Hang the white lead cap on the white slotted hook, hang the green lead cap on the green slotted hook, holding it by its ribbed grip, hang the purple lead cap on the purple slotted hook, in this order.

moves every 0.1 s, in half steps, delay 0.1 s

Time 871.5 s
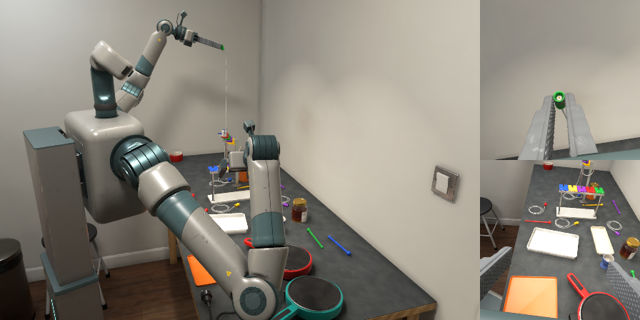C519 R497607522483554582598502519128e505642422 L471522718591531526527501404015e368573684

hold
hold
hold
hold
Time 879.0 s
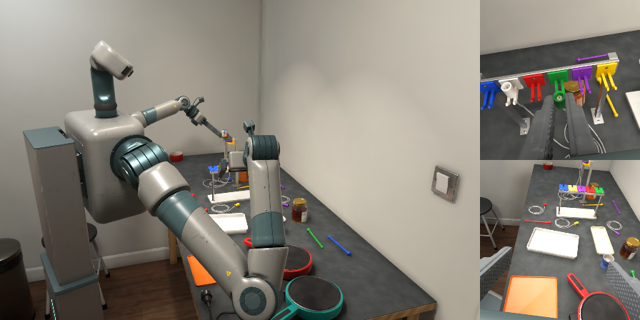C519 R497607522483554582598502519128e505642422 L467640754571568521528500404015e358611682

L530498505
L532496507
L529496507
L522500506
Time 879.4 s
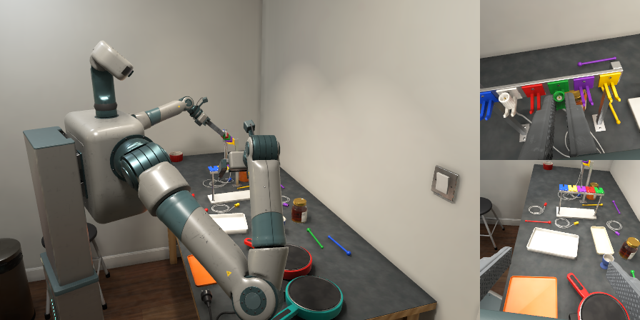C519 R497607522483554582598502519128e505642422 L472640755571567522529500404015e364611683

L516504503
L509506502
L503508500
hold
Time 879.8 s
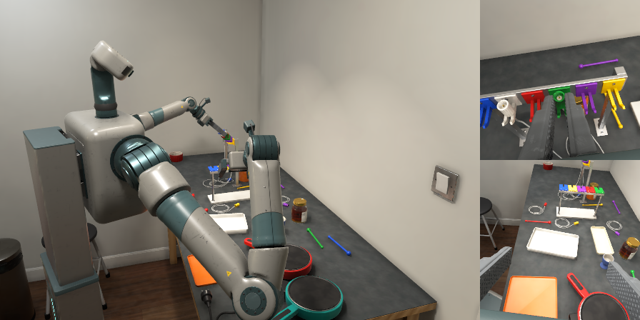C519 R497607522483554582598502519128e505642422 L475642756571567522529500404015e367611682

L499502499
hold
hold
L500496497500500500517
hold
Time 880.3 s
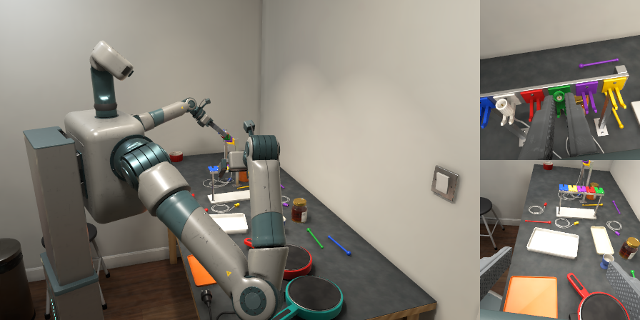C519 R497607522483554582598502519128e505642422 L475642756571567522529500404015e367611682

hold
hold
hold
hold
